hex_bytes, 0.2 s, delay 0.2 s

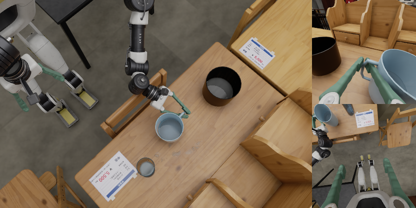R -358 779 276, 0 100 0, -71 0 -70, 124. L 127 1147 300, 83 36 -43, -50 12 -86, 3. Camera 1278, -1 96 29, 100 1 0

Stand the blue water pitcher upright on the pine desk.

8008018008008008000007C37DC82E7E17E37AFFF4
